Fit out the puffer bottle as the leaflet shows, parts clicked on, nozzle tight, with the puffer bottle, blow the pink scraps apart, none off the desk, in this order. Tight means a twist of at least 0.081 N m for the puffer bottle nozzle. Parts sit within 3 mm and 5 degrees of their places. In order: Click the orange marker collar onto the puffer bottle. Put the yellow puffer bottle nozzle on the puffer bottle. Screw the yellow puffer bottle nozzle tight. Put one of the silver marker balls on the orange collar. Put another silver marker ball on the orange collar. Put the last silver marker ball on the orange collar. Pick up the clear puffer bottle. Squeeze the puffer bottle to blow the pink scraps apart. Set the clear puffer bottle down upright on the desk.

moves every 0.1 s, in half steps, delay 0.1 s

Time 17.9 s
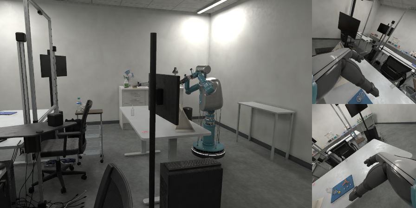C510 R580564999477542412411527536096t515488623i521606624m504606625e629591999 L578538912415548523523495597096t515512623i521394624m504394625e654561880

hold
L497502500
L490514500502502499500
L477532503502506496500
L462556508501508494500
L450580512502512493500e486560511
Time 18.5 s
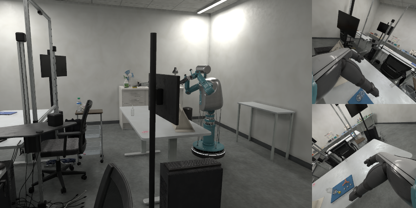C510 R580564999477542412411527536096t515488623i521606624m504606625e629591999 L574543913417549525525493597096t515512623i521394624m504394625e653565880

L442604521504516492500e484582518
L440626537502520490500e486594527
L444648554501524489500e491602536
L453662578502528490500e500612547
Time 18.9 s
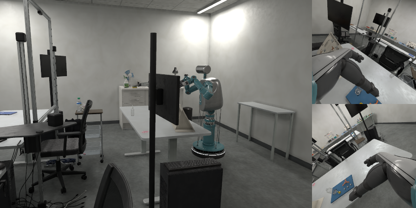C510 R580564999477542412411527536096t515488623i521606624m504606625e629591999 L563566919424554536536490593096t515512623i521394624m504394625e650584885

L467672602501532492500e507618559
L486672628501536494500e517616571
L508662654503540497500e529612582
L530642675504542502500e539604592
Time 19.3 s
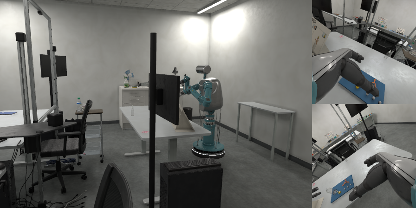C510 R580564999477542412411527536096t515488623i521606624m504606625e629591999 L558602943438558553557487581096t515512623i521394624m504394625e653608899

L550618690506544508500e547592598
L565586695507544512500e551578600
L576552694510542515500e554562601
L583522683511538517500
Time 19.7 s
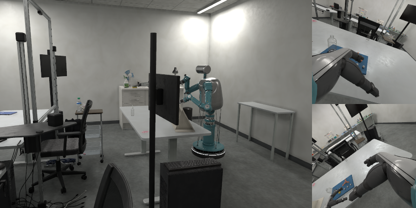C510 R580564999477542412411527536096t515488623i521606624m504606625e629591999 L570624983454552572580488559096t515512623i521394624m504394625e664625920

L580498664512532518500
L573480639514528520500
L561470613512522518500
L550470583510516515500
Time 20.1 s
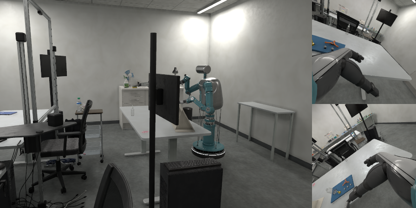C510 R580564999477542412411527536096t515488623i521606624m504606625e629591999 L586622999465540585592496540096t515512623i521394624m504394625e673630937

L534476555508512509500
L518486529504506505500
hold
hold
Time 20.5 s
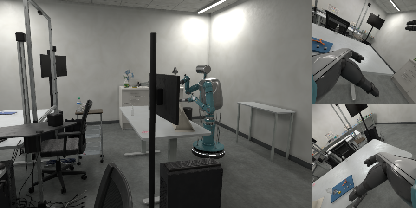C510 R580564999477542412411527536096t515488623i521606624m504606625e629591999 L593618999469535588594500534096t515512623i521394624m504394625e675631942

hold
B501501501
B504507507
B509517515
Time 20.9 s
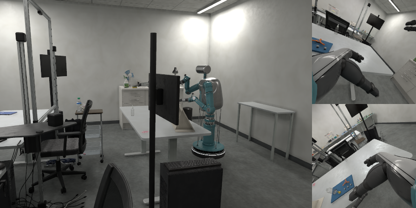C510 R580564999478542412411527535096t515488623i521606624m504606625e627591999 L592617999468535588594500534096t515512623i521394624m504394625e675631940

B514527524
B518536531
B522544538
B525550544
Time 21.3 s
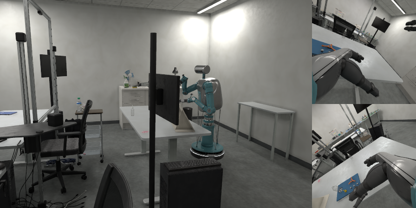C510 R569564999486542410408527527096t515488623i521606624m504606625e609591999 L583618999460535585590500543096t515512623i521394624m504394625e673631925

B526555548
B527558550
B528559552
B528558551
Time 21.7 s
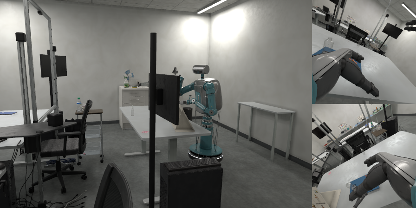C510 R557564974500542409405527513096t515488623i521606624m504606625e583591999 L573618959447535578583500556096t515512623i521394624m504394625e674631898

B527556549
B525551545
B522545540
B519538534
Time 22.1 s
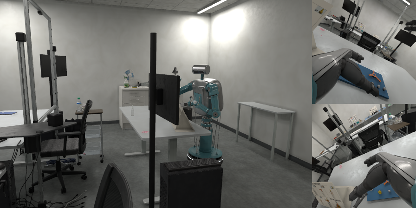C510 R551564932513542410404527499096t515488623i521606624m504606625e565591999 L569618920437534570574500567096t515512623i521394624m504394625e678631874

B515530527
B511521519
B506511510
hold
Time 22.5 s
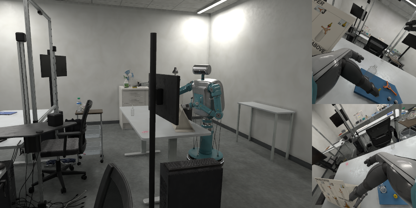C510 R551564914518542411404527493096t515488623i521606624m504606625e559591999 L570618903433534566570500572096t515512623i521394624m504394625e681631864

hold
hold
hold
hold
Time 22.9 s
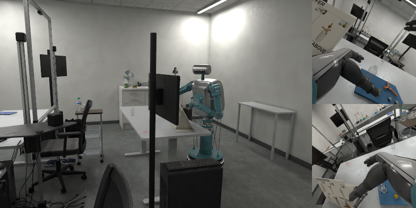C510 R551564915518542411404527493096t515488623i521606624m504606625e559591999 L570618904433535566570500572096t515512623i521394624m504394625e681631864

hold
hold
hold
Li501500500m501500500
Li502500500
Li502500500m502500500
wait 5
Ri499500500m500493500
Ri497500500m500467494
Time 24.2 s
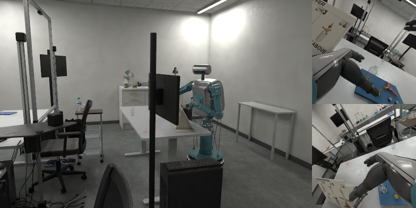C510 R551564914518542411404527493096t515488623i521606624m504606625e559591999 L570618904433535566570500572096t515512623i523394624m506394625e681631864

Ri495500500m501445473
Ri495500500m502451457
Rm502474462
Rm501492479
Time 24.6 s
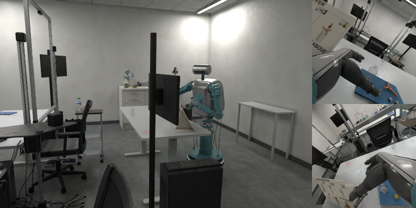C510 R551564914518542411404527493073t515488623i516605624m505547590e559591999 L570618904433535566570500572096t515512623i523394624m506394625e681631864

hold
Rm500499494
Rm500500496
hold
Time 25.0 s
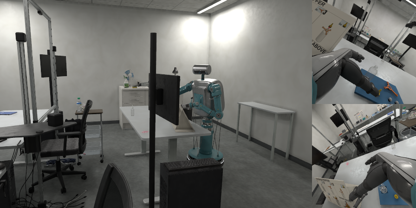C510 R551564914518542411404527493072t515488623i515605624m506543576e559591999 L570618904433535566570500572096t515512623i523394624m506394625e681631864

R503500497499498498500
R506498492495496494500
R514494486490494490500e501502502
R519490479484492484500e503500503
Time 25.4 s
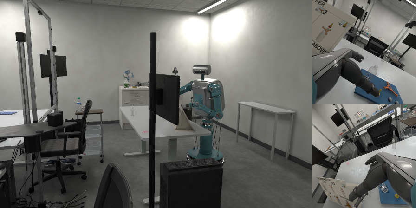C510 R552564913521539410405530491072t515488623i515605624m506543574e559592999 L570618904433535566570500572096t515512623i523394624m506394625e681631864

R525488477481490480500e503504503
R530484473476486473500e504508499
R534478472472484469500e506510501
R538470471468482461500e506508501
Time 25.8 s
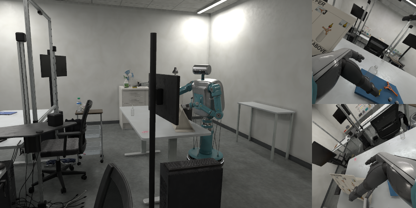C510 R558560908533521408412542478072t515488623i515605624m506544574e560593999 L570618904433535566570500572096t515512623i523394624m506394625e681631864

R542462473465480454500e506510501
R543454477461480446500e507512499
R543444483459478441500e508512501
R539436491457476432500e510514500
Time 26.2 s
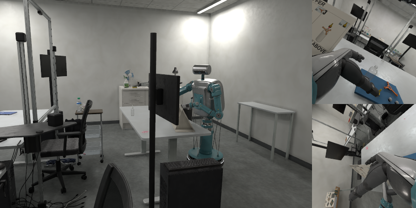C510 R567550903547483413435560453072t515488623i515605624m506544574e561595999 L570618904433535566570500572096t515512623i523394624m506394625e681631864

R531428500455474423500e510516500
R519422510454472416500e509516498
R504418520455470410500e510516497
R486420530454470406500e512516498
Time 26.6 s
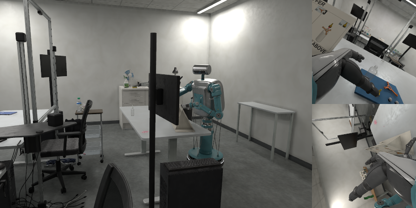C510 R573532904536432436484563424072t515488623i515605624m506544574e563598999 L570618904433535566570500572096t515512623i523394624m506394625e681631864

R466428538454468400500e512518498
R445440543453466396500e513520497
R426456545451464393500e513520494
R409476546450464391500e513520494
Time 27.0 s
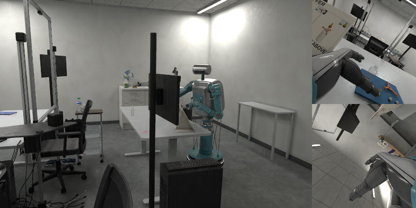C510 R562517914486407467539525411072t515488623i515605624m506543574e565601999 L570618904433535566570500572096t515512623i523394624m506394625e681631864

R396500547450466391500
R389524545450470391500e515518496
R387550539448472393500e513516497
R390576536446478394500e513516497
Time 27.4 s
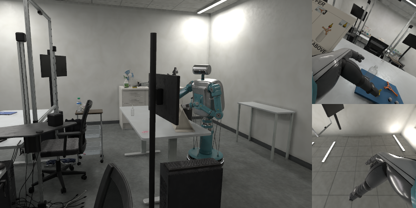C510 R538519924425435487551455427072t515488623i515605624m506543574e568605999 L570618904433534566570500572096t515512623i523394624m506394625e681631864

R399596531446482397500e513518494
R412614528449488400500e513516494
R428628526450496404500e512514495
R445638524454502409500e512514495
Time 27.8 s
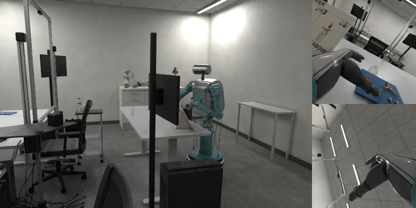C510 R517543931401498489506409459072t515488623i515605624m506543574e571608999 L570618904433535566570500572096t515512623i523394624m506394625e681631864

R464640522457508413500e512512495
R481642524463512417500e512512498
R496638527467518421500e512510498
R508634529473522426500e511510501
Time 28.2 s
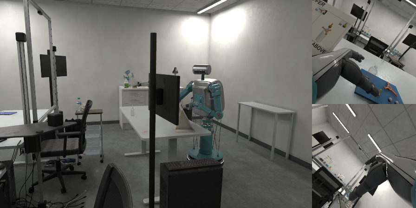C510 R510575935416553487448415489072t515488623i515605624m506543574e574611999 L570618904433534566570500572096t515512623i523394624m506394625e681631864

R517624530479524434500e510508502
R525614531485524440500e511508504
R531600531488524445500e509506505
R534586532492524452500e508504504
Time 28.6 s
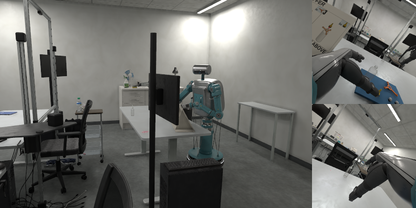C510 R516601942446583488416448512072t515488623i515605624m506543574e577613999 L570618904433535566570500572096t515512623i523394624m506394625e681631864

R534572529495522460500e507504505
R532556526499518467500e505504503
R525542521500514474500e505502503
R520530515500510482500e503502503
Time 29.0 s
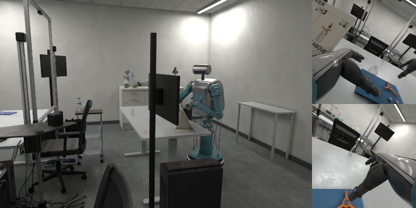C510 R524616948469595491408472526072t515488623i515605624m506543574e578613999 L570618904433535566570500572096t515512623i523394624m506394625e681631864

R512516508501506489500
R505506503
hold
hold
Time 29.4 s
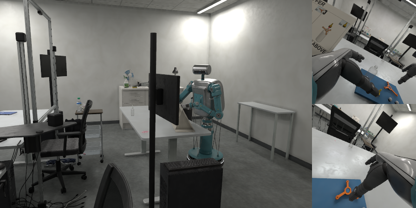C510 R526619949475597492407479530072t515488623i515605624m506543574e578614999 L570618904433535566570500572096t515512623i523394624m506394625e681631864

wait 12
R500506500500500497500t500504501i500490502 L493506498t500496501i500507501m500504500
R500512500501500494500t500510502i500485502 L486514496t500491501i500513501m500510500
R500518500502500493500t500511501i500485501 L476522493t500489501i501514501m500512500
R498522501502500493500t500513500i500489500 L471528493500502500500t500487500i501511500m500512500
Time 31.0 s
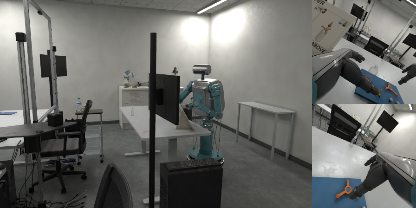C510 R526621949478597492406481530059t515495625i515593626m506543574e579614999 L568620903433535566570500572087t515505624i523405626m506401625e679631864

R498528501502500490500t500510500i500489500 L463536489t500488500i500509500m500512500
R499532498504500486500t500511500i500489500 L459540487500502500500t500494500i500504500m500506500
R499536498506500485500t500511500i500489500 L458540490500502500500t500494500i500503500m500505500
R500536500504500486500t500510500i500495500 L460538492500504500500m500502500
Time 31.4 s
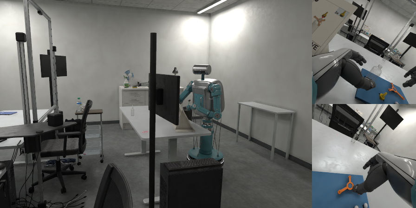C510 R526627949486599495405488529038t515509625i515579626m506543574e579615999 L560627901434534567571500570064t515493624i524415626m506413625e674632862

R500536500504500486500t500510500i500496500 L462532498500506500500t501483499i499508500m500508499
R498534501505500488500t500502499i500494499 L466526502500508500500t500498500i500501500m500502500
R499528498504500489500t501514498i502481496m500500498 L469518510500510500500t500503500
R500524500502500490500t500502500i500499500m501500500 L475512513500510500500t499507500e465496480
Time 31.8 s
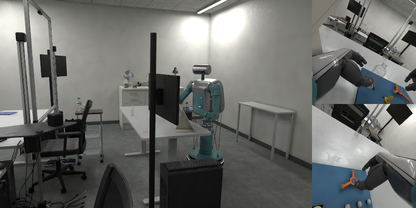C510 R526634950495600498404496529024t515518624i515571625m506543574e580616999 L552633901437534570574500567051t516484624i524419626m506418625e667632858

R500516500502500493500t500508499i500496499m500500499 L480508514500508500500e472496482
R498512501502500496500t499497501i499509502m500500501 L485506510500506500500
R500506500 L492504506500504500500
hold
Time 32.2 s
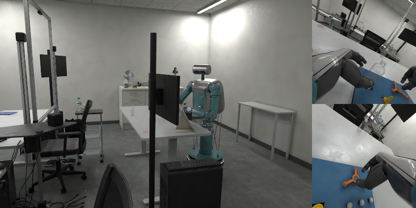C510 R527638950500600500404500529018t515524624i516569625m506543574e580616999 L548635904441534573578500563058t515490624i524417626m506417625e662631856

Rt500498500
hold
hold
R500508500 L495502504500508500500
R500516500 L488504507500516500500
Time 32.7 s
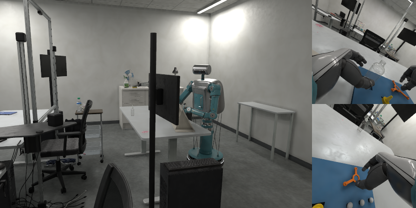C510 R527638950500600500404500529022t515521624i515573626m506543574e580616999 L548635904442534574579500562058t515490624i524417626m506417625e661631854

R500522500502500499500 L482506512500520500500
R500524500e505500506 L480508516500518500500
R500524500e504500507 L482510520500512500500
R500522500 L485510523
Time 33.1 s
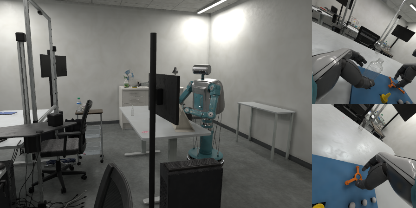C510 R527643950500600500404500529023t515521624i515573626m506543574e581617999 L545637907452534581586500551058t515490624i524417626m506417625e653627848

R501520502 L486510524
R500516500 L488506520
L495504512
R500502500
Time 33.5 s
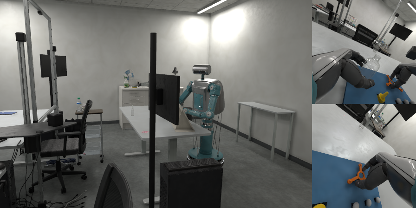C510 R527646950500600500404500529023t515521624i515573626m506543574e582617999 L543638912453534581586500550058t515490624i524417626m506417625e651628852

hold
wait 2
Rt500506500i500494500 Lt500495500i500505500m500505500
hold
Rt500505500i500493500 Lt500497500i500501500m500501500
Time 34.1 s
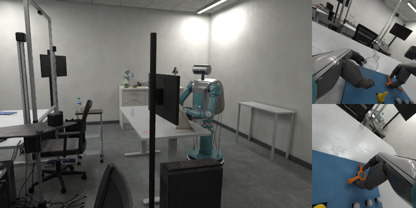C510 R527646950500600500404500529018t515524624i515570626m506543574e583617999 L543639912452534581586500551053t515487624i524420626m506419625e651628852

Rt500504500i500493500 Lt500493500i500502500m500502500
Ri500495499 Lt500499500m500501500
Rt501508498i501492497m500500498 Lt500495499i500505499m500504499
Rt501513496i502488495m500500497 Lt500502500i500500499m500501500
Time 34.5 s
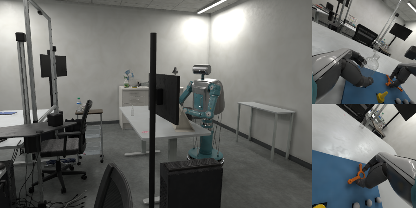C510 R527646950500600500404500529015t515525625i515566626m506543574e583617999 L543639912452534581586500551046t515483624i524422626m506422625e651628852

Rt501514496i502488496m500500497 Li500499500
Ri502487497m500500497
Rm500500497 Lm500499500
Rt501513497m500500497
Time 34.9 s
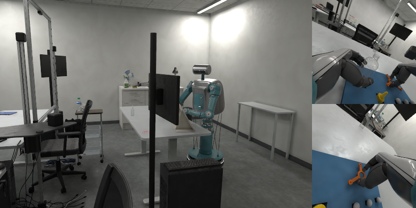C510 R527646950500600500404500529013t515527624i516565625m506544570e583617999 L543639912452534581586500551047t515484624i524422625m506422625e651628852

Rm500500497
hold
Rm500500497
R500494500
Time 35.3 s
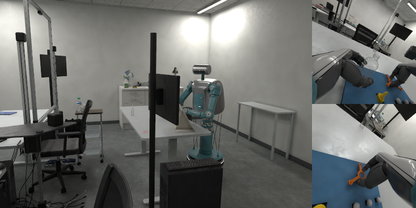C510 R527646950500600500404500529013t515527624i516565626m507544566e583617999 L543639912452534581586500551048t515484624i524422625m506422625e651628852

R500480500m500500497
R500468497500492500500
R502462493500478500500
R504462489500462500500t502513497m500501499
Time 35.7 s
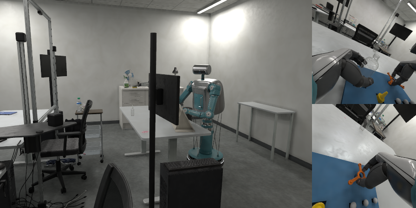C510 R527641949500600500402500522013t515527624i516565626m507544563e581616999 L543639912452534581586500551048t515484624i524422625m506422625e651628852

R507464484500444500500
R509466480500432500500
R509466477500426500500
R509466477499424498500e483456545
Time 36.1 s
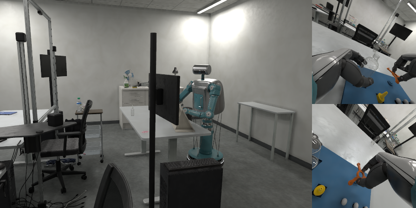C510 R529633945500600501403500477013t515527624i516565626m507545563e578610999 L543639912452534581586500551048t515484624i524422625m506422625e651628852

R509466477499424498500
R509466477497424500500
R509466477497422500500
R509468477499422498500
